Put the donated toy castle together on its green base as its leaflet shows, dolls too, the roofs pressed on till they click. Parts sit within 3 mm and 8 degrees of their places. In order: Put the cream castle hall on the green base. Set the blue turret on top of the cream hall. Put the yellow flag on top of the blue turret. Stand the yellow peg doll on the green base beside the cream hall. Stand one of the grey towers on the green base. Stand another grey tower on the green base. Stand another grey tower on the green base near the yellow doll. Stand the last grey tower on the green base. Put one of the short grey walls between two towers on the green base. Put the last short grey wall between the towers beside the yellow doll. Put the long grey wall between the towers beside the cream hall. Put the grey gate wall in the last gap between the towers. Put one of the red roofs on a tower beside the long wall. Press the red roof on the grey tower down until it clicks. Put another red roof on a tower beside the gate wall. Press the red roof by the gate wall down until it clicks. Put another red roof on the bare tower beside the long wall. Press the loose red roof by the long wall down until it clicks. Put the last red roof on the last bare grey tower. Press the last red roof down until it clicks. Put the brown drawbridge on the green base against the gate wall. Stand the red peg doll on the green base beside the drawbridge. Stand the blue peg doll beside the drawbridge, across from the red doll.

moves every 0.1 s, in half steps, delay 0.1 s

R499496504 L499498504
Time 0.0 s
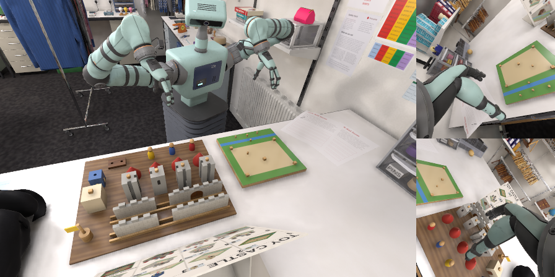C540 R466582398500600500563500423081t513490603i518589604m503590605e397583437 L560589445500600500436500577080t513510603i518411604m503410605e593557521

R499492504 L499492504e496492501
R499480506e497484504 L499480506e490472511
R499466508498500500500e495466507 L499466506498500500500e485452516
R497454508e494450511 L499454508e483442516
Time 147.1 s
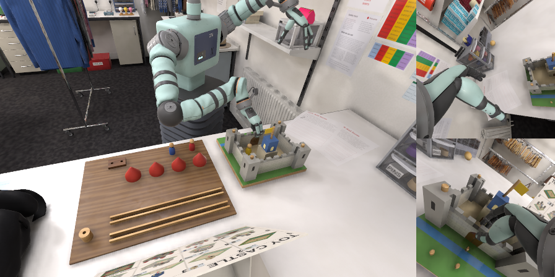C540 R555630416526596505535495406021t513523604i518557605m503556605e471599400 L580553451500600500418500557080t513510603i518411604m503410605e580513537

R492404492496476506500t500481500i500518500m500518500
R486398484496474506500t500482500i500514500m500517500
R476404470496472506500i500509500
R465420456496472506500
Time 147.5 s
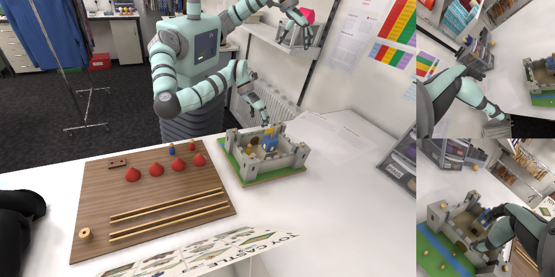C540 R553611414521598506550494414066t512501605i518580606m503578605e469587394 L580553451500600500418500557080t513510603i518411604m503410605e580513537

R451450439494472506500
R441480429494472506500
R433504429496472506500
R425520437496472506500
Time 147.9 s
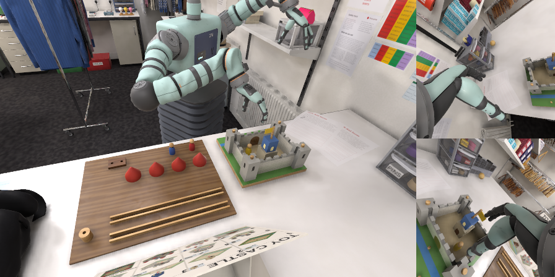C540 R543600401516599506568494427077t512495604i518584605m503584605e452578392 L580553451500600500418500557080t513510603i518411604m503410605e580513537

R417526455494472506500
R408526473494472506500e390472534
R404526493494472508500e397466541
R404530507494470508500e407478547
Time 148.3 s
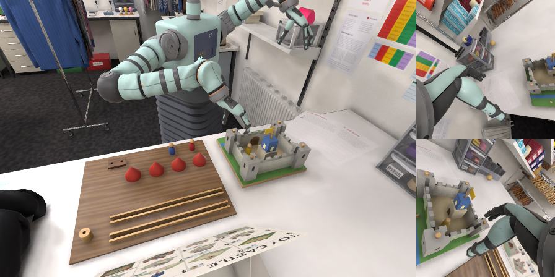C540 R525606390511599505582494443077t512495604i518584605m503584605e427573397 L580553450500600500418500557080t513510603i518411604m503410605e580513537

R410544515496470508500e415514551
R418556513496472508500
R434574509496472508500
R452584507496474508500
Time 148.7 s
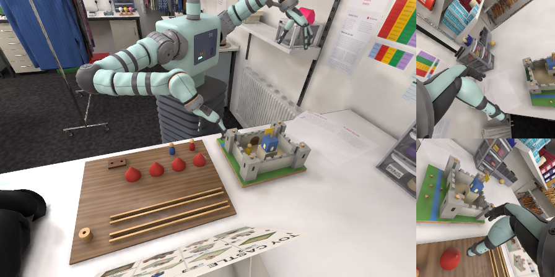C540 R505615391505600503593496463077t512495604i518584605m503584605e408575408 L580553451500600500418500557080t513510603i518411604m503410605e580513537

R472578508496478506500
R488564506498484506500
R496544506498492504500
R498526504
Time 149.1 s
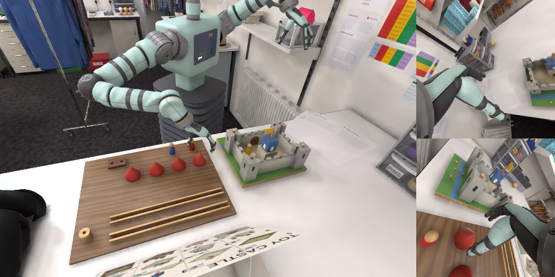C540 R498632392501600501598499479077t513495604i518584605m503584605e404585414 L580553450500600500418500557080t513510603i518411604m503410605e580513537

R498510504
R498500504
hold
hold
